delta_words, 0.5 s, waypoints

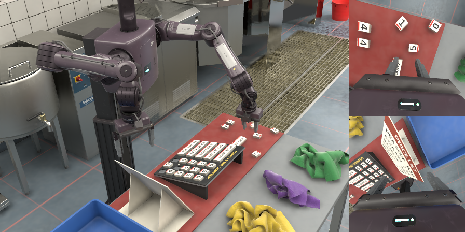R -183 827 1128, 0 100 0, -89 0 -45, 110. L 295 1068 1569, 12 98 17, 86 -1 -52, 46. Base. Camera 1145, -3 53 85, 100 6 0

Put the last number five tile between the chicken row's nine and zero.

R right 0 L right 39 down 28 away 19 tipaway 3 ccw 1 tipright 2 B500500500
